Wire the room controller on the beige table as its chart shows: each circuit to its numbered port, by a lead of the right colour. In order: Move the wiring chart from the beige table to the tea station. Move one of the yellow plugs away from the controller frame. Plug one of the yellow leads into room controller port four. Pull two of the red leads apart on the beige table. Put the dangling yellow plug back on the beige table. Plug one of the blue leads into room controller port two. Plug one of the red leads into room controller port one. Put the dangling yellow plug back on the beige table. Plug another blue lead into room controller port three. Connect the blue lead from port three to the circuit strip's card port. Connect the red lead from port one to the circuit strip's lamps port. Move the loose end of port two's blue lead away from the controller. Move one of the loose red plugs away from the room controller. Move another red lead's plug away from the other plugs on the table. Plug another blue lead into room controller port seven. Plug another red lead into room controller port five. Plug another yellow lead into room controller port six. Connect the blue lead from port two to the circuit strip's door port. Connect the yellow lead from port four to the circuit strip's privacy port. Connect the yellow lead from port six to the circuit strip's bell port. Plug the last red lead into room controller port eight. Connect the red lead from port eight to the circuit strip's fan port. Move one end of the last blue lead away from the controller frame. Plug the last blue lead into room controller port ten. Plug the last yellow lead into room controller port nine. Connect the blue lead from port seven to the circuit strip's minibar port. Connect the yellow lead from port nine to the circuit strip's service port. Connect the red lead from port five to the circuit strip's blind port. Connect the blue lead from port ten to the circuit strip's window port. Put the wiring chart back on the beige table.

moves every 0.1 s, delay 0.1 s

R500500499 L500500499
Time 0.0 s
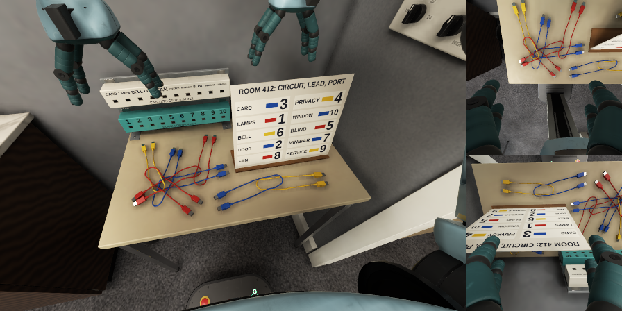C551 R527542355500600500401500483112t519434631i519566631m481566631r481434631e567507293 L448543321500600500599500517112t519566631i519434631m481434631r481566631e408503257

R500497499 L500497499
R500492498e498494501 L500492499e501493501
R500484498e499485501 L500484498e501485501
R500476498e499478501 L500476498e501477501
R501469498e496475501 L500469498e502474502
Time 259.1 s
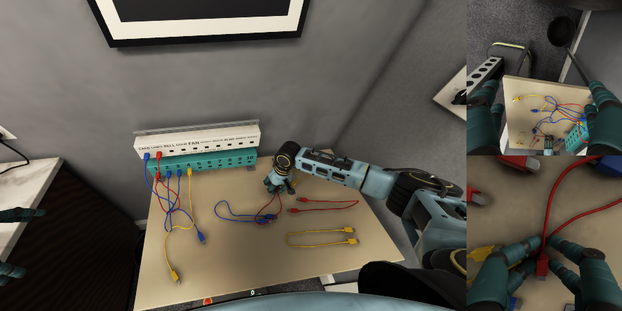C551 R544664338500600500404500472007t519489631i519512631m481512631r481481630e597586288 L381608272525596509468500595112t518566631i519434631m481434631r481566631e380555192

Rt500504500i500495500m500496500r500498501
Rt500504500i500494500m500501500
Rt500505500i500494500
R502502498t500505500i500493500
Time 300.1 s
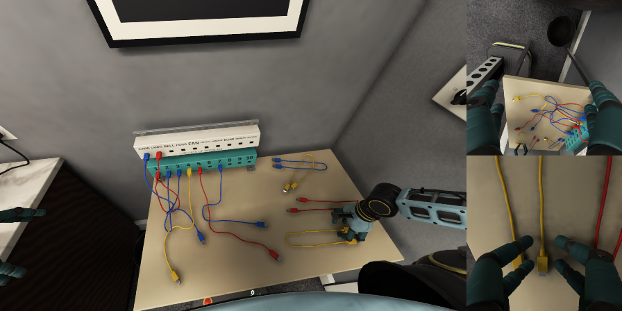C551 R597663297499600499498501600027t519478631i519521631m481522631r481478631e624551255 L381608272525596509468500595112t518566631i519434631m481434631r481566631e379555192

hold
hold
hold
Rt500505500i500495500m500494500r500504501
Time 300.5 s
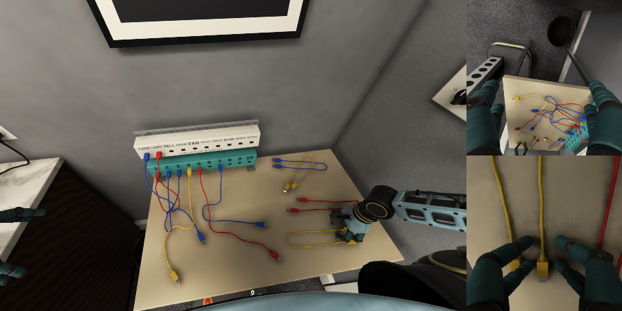C551 R597665297499600500498500600027t519478631i519521631m481522631r481478631e624551255 L381608272525596509468500595112t518566631i519434631m481434631r481566631e379555192

R501501500
Rt500505500i500495500m500494500r500504500
R500501499t500505500i500495500m500494500r500506500
Rt500505500i500495500m500494500r500506500
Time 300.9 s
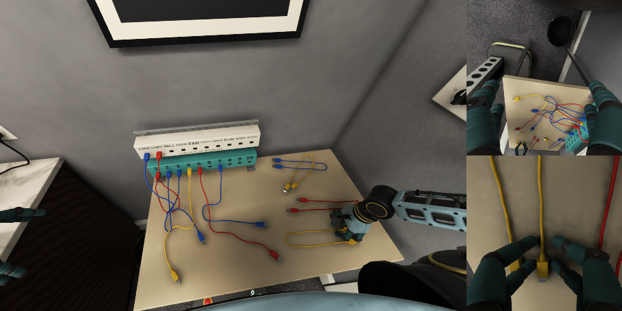C551 R597665297499600500498500600015t519485631i519516631m481516631r481483631e625551256 L381608272525596509468500595112t518566631i519434631m481434631r481566631e379555192

Rt500505500i500495500m500494500r500505500
Rt500505500i500495500m500499500r500501500
Rt500505500i500495500m500499499
Rt500505500i500495500
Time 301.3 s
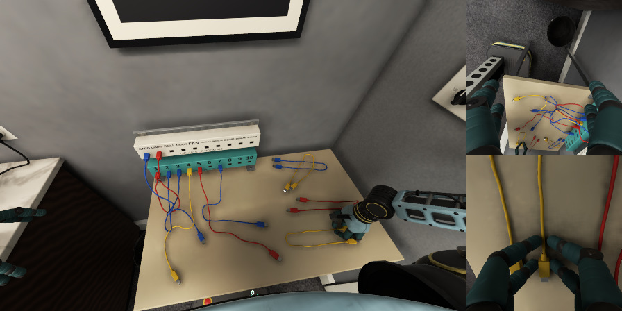C551 R597664297500600500498500600003t519491631i519510631m481515632r481485632e625551255 L381608272525596509468500595112t518566631i519434631m481434631r481566631e379555192

Rt500505500i500495500
Rt500505500i500495500
Rt500506500i500494500
Rt500506499i500493499
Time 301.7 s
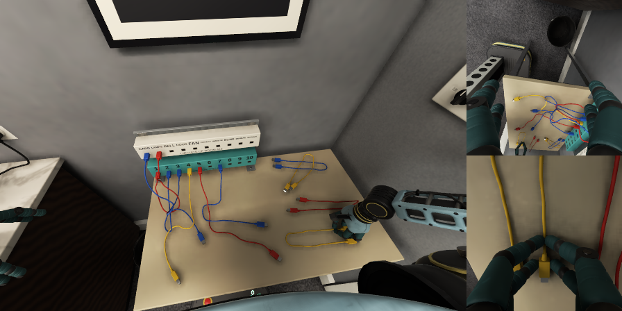C551 R597664297499600500498500600000t519494633i519508633m481515631r481485632e625551256 L381608273525596509468500595112t518566631i519434631m481434631r481566631e379555192

Rt500505498r500502499
R501501500t500514493i500480490m500482493r500518493
R501500500t500524485i500466477m500468482r500532482
R501495499t500530479i500458466m500460472r500540472
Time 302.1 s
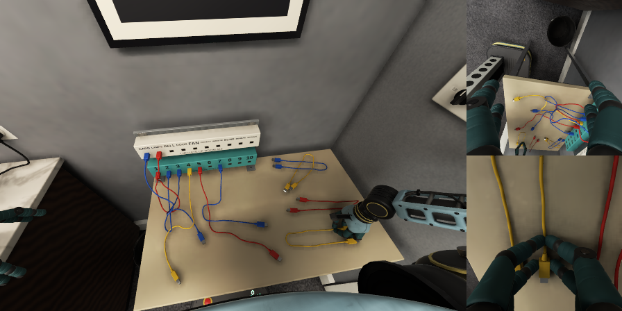C551 R597664297499600500498500600000t519496632i519507633m481513631r481487631e624551255 L381608272525596509468500595112t518566631i519434631m481434631r481566631e379555192

R499488499
R496474502500498500500
R492462506500495500500i500460467
R481458514500488500500t500527481
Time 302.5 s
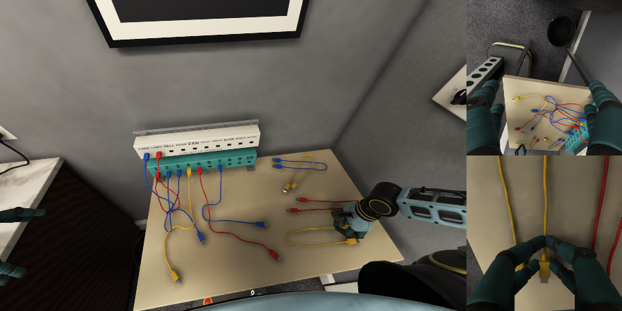C551 R596657298499600500496500600000t519497631i519506632m481513631r481488631e624547253 L381608272525596509468500595112t518566631i519434631m481434631r481566631e379555192

R469460522500481500500
R460464529500476500500
R455467531500474501500
R449473526500473501500
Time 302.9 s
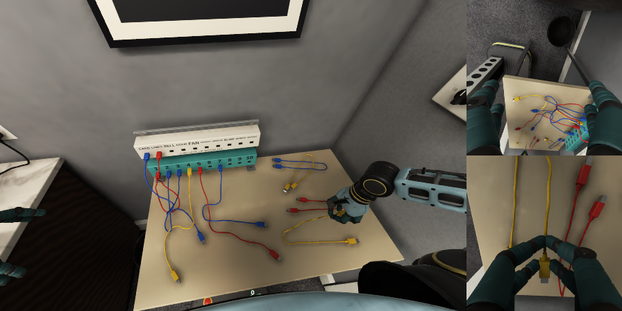C551 R584644306499600500472500596000t519497631i519506632m481513631r481488631e624549255 L381608272525596509468500595112t518566631i519434631m481434631r481566631e379555192

R445479518500474501500
R440486511501476500500
R437490506501477500500
R435493503501477500500
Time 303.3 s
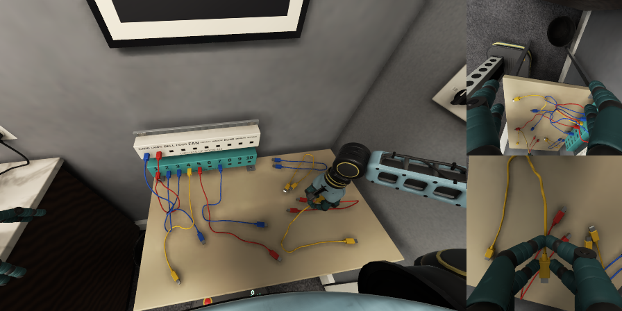C551 R564638311499600500445500583000t519497631i519506632m481513631r481488631e621562265 L381608272525596509468500595112t518566631i519434631m481434631r481566631e379555192

R434493502500477500500e472544540
R434494501500478500500
R435493501500478501500
R435494502500478501500
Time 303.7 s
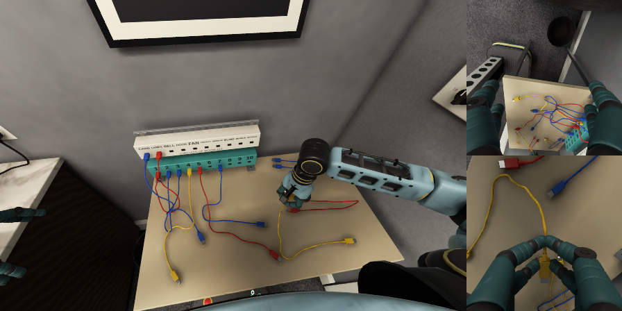C551 R541636312500600499425500566000t519497631i519506632m481513631r481488631e610577279 L381608272525596509468500595112t518566631i519434631m481434631r481566631e379555192

R436495503501477501500
R437501507501477500500
R438506512502476500500
R439511516502476500500
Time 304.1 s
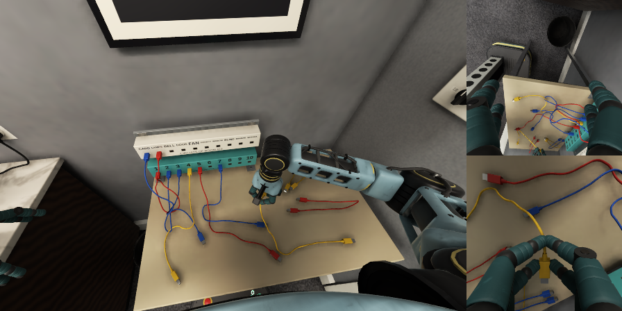C551 R519636315500600499409500542000t519497631i519506632m481513631r481488631e592586292 L381608272525596509468500595112t518566631i519434631m481434631r481566631e380555192

R440513518502475500500
R441515520503475500500
R442515521503475501500
R442515521503475501500
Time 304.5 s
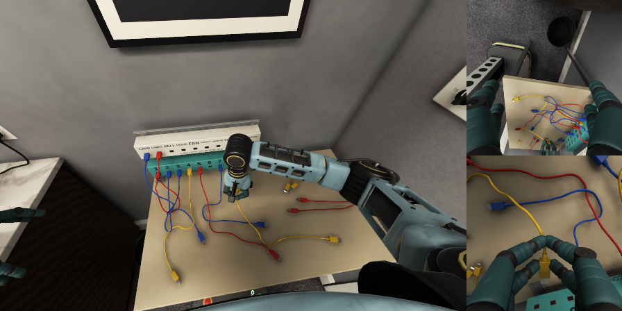C551 R498641322501600501401501514000t519497631i519506632m481513631r481488631e571589300 L381608272525596509468500595112t518566631i519434631m481434631r481566631e380555192

R444515522503476502500
R453515526503480501500
R465515530502486501500
R480512530502492501500
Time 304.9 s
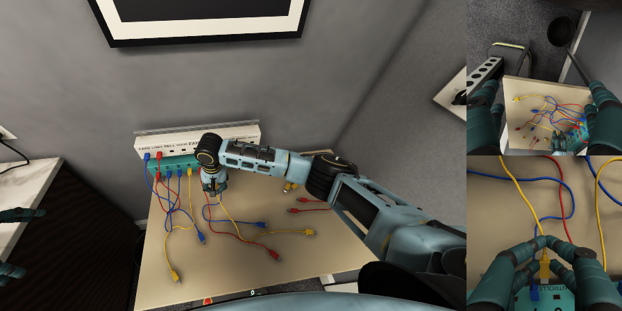C551 R481646331501600503401501489000t519497631i519506632m481513631r481488631e553587302 L381608272525596509468500595112t518566631i519434631m481434631r481566631e380555192

R491509526
R498505517
hold
hold
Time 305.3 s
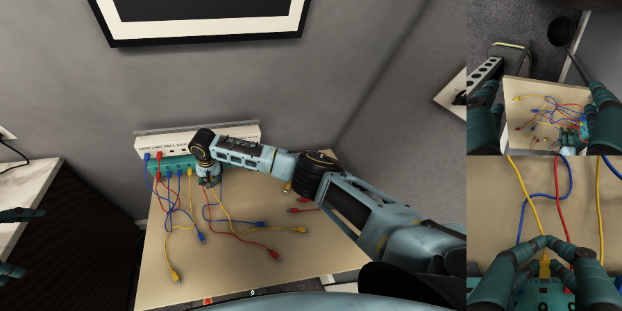C551 R478649337500600504401500485000t519497631i519506632m481513631r481488631e547586302 L381608272525596509468500595112t518566631i519434631m481434631r481566631e380555192

hold
hold
hold
R502499505498499500500
R502499509497498500500
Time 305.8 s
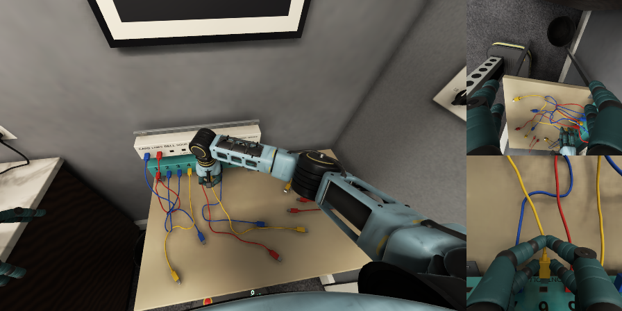C551 R478649338500600504401500485000t519497631i519506632m481513631r481488631e547586302 L381608272525596509468500595112t518566631i519434631m481434631r481566631e380555192

R502498511
R501499509
R500499507
R500499506
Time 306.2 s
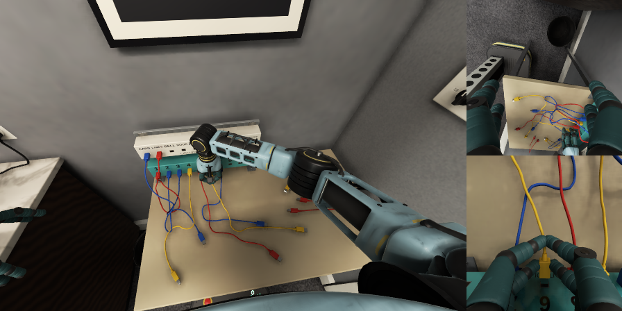C551 R478649342500600501401500484000t519497631i519506632m481513631r481488631e545585302 L381608272525596509468500595112t518566631i519434631m481434631r481566631e380555192

R500499505
R501499504
R501499503
hold
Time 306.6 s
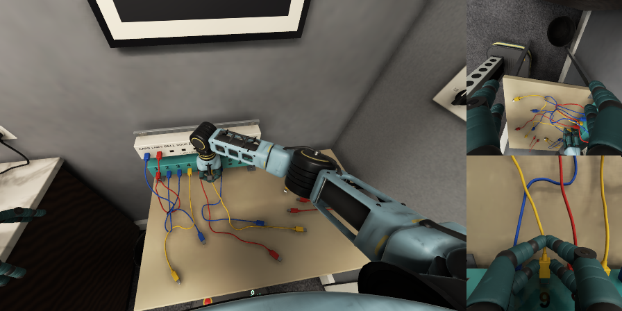C551 R478649343500600501401500484000t519497631i519506632m481513631r481488631e543584303 L381608272525596509468500595112t518566631i519434631m481434631r481566631e380555192

hold
hold
R500500504
R500499507
R499499511
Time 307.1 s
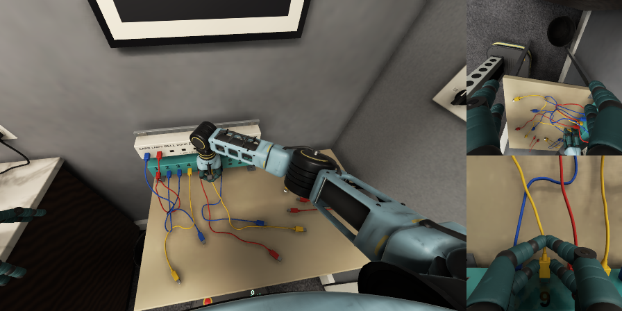C551 R478649344500600501401500484000t519497631i519506632m481513631r481488631e542584303 L381608272525596509468500595112t518566631i519434631m481434631r481566631e380555192

R499499512
R500500513
R500500511
R501501504
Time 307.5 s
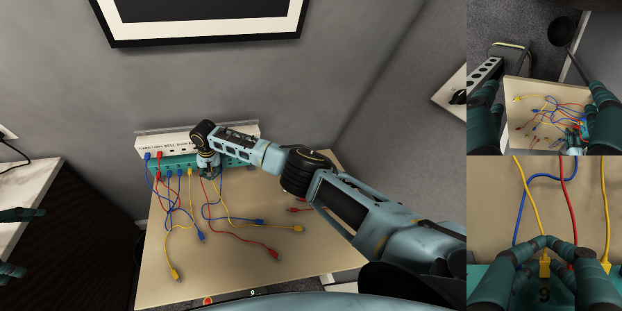C551 R477649347500600501401500484000t519498631i519506632m481513631r481488631e539583304 L381608273525596509468499595112t518566631i519434631m481434631r481566631e380556193

R502500499
R502501499
hold
hold
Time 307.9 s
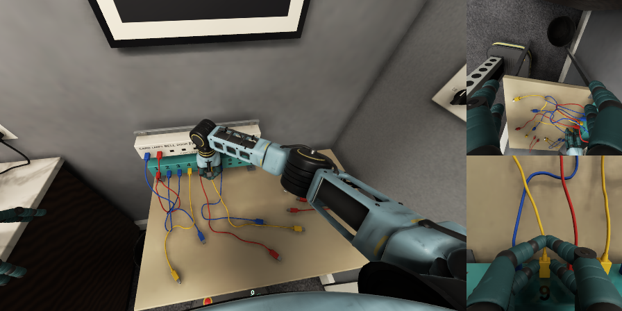C551 R478649346500600501401500484000t519498631i519506632m481513631r481488631e541583303 L381608272525596509468500595112t518566631i519434631m481434631r481566631e380555192

hold
R501499499
hold
hold
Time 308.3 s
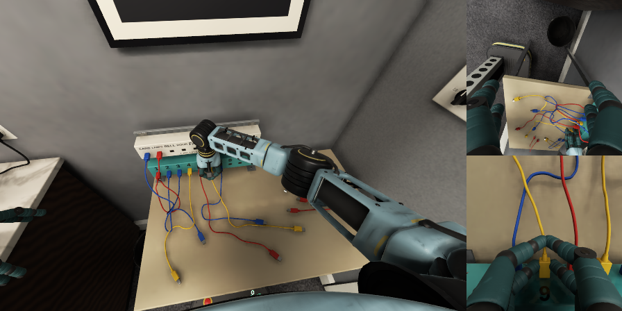C551 R478648346500600502401500484000t519498631i519506632m481513631r481488631e541583303 L381608272525596509468500595112t518566631i519434631m481434631r481566631e380555192

hold
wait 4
L503500500500501500500t500499500i500502500m500501500r500499500
Rt500522485i500465473m500466477r500534477 L510503502500505501500t500488500i500512500m500512500r500488500
R501500500t500505494i500484488m500482490r500518490 L521507506499510502500i500512500
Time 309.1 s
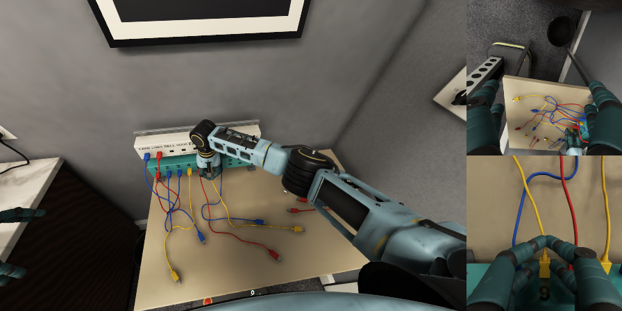C551 R478648345500600501401500484000t519498631i519507632m481513631r481488631e541583302 L382608272525596509468500595112t518565631i519435631m481435631r481565631e380555192

R501499500t500487500i500507498m500502499r500497499 L536513511499517504500t500489500i500512500m500511500r500489500
R501498499t500482501i500515500m500508500r500491500 L548518514499522505500t500489500i500511500m500511500r500490500
R502494495t500483502m500509501r500490501 L555521516500525505500t500489500i500511500m500511500r500489500
R504489488t500491501m500508501 L557521517500527505500t500489500i500511500m500511500r500489500
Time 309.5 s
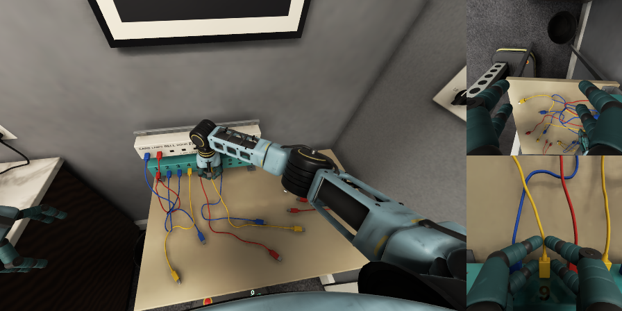C551 R478648345500600502401500484015t519483631i519514631m481517631r481482631e542583303 L394613276522598502488500599082t518548631i519450631m481450631r481550632e376554200

R507482475m500503500r500497500 L558521517501527505500t500489500i500511500m500511500r500490500
R512475464500498500500i500502500 L559521516501527505500t500489500i500511500m500511500r500489500
R524471462500494500500m500499500r500501500 L559521516502526504500t500489500i500511500m500511500r500489500
R537469466500489500500 L559521516502526504500t500488500i500512500m500512500r500489500
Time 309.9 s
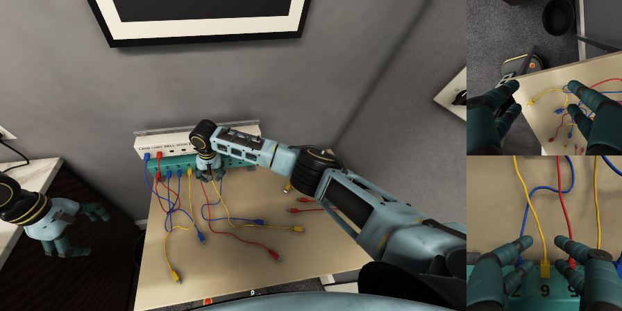C551 R480642337499600503402500483027t519478631i519521631m481522631r481478631e552585303 L413621282515599496521501598055t518534631i519463631m481463631r481538632e373554218

R548469473501485500500 L559521516502526504500t500489500i500512500m500512500r500488500e503505569
R554469477501482500500 L559521516503526504500t500494500i500507500m500507500r500489500
R557469479501481500500 L559521516503526504500t500496499i500506499m500506499r500494499
R558469480501481500500 L558521515504526504500t500497499i500504499m500504499r500496499
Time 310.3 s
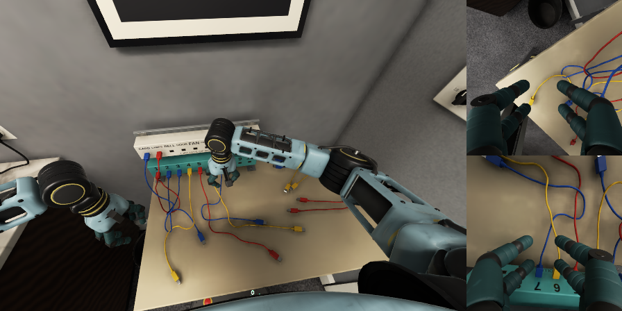C551 R495631328497600505406499466028t519478631i519521631m481522631r481478631e572583302 L432629288508600495550501587032t518523631i519475631m481475632r481525632e375556242

R559469480501481500500 L559521514504526504500t500493498i500510497m500510497r500491497
R559469480500481500500 L558521514505526503500t500499499i500503499m500503499r500496499
R559469480500480500500 L557523513505525503500t500496499i500507498m500508498r500492498
R558468480501480501500e557472471 L553527513505523502500t500503501i500497501m500497501r500503501e544515549
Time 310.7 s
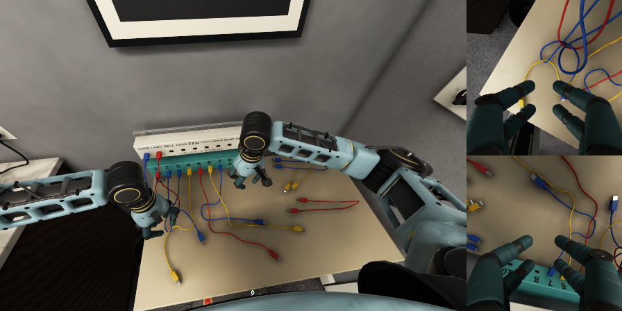C551 R515620321495600507416499446028t519478631i519521631m481522631r481478631e593577296 L452636293502600497574501567022t518519630i519481630m481481630r481519630e386561265

R558468480501480501500 L545534510504519502500
R558468480501481501500 L535539508503515501500i500496502
R558469480500481501500 L521537504503509500500m500498501
R557468481500480501500 L510529502502505500500
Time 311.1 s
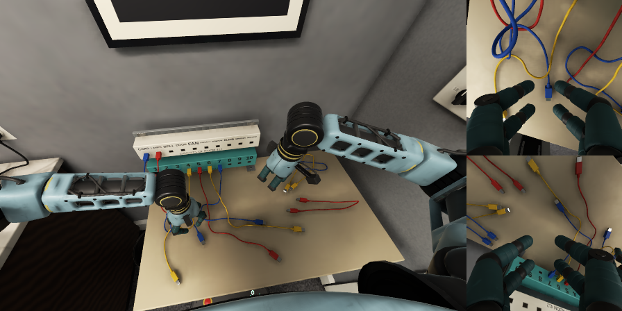C551 R534609315491599508431500428028t519478631i519521631m481521631r481478631e612566281 L466648296499600499587501549026t518521631i519479631m481479631r481521631e399568276

R556468481500480501500 L502517500
R556467481501480501500t500501500 L499508500
R556468481501480501500
R557467481501480502500
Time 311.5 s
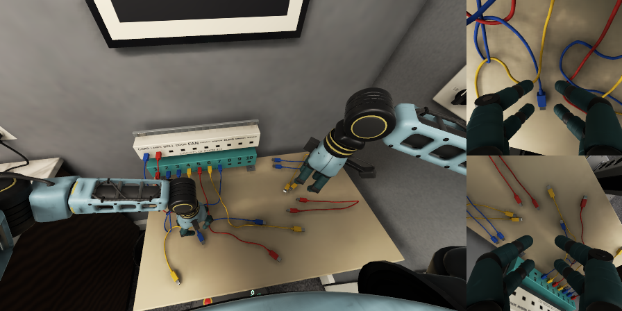C551 R554598309488599507450500414027t519478631i519521631m481521631r481478631e623550258 L468654297499600501588501547027t518521631i519478631m481478631r481521631e401570277

R557467482500480502500e504467429
R555467483500481502500e498479439
R547472485500484502500
R536479488500487502500
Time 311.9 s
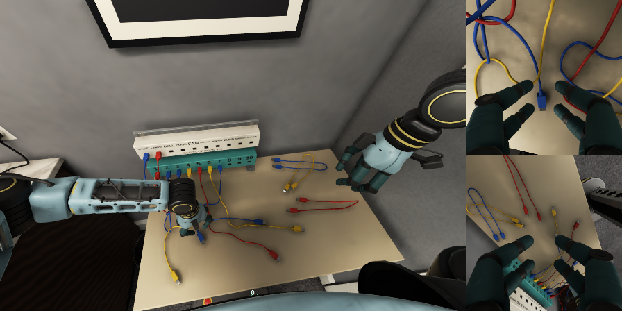C551 R573588303484599504471500404027t519479631i519521631m481521631r481478631e624541235 L468655297499600501588500547027t518521631i519478631m481478631r481521631e400570277

R522487492500492501500
hold
hold
hold
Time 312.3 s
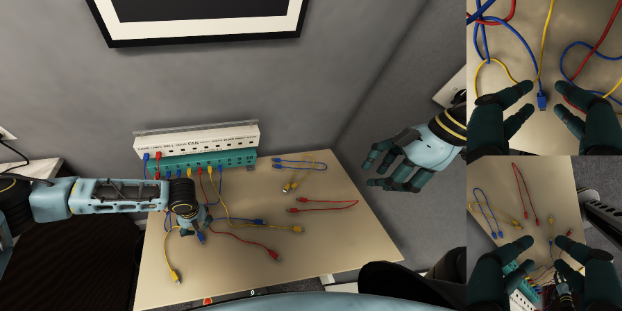C551 R581583301482598503480500402027t519479631i519521631m481521631r481478631e623540230 L468654297499600501588500547027t518521631i519478631m481478631r481521631e400570277

hold
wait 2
R498499498 L498499498
hold
hold
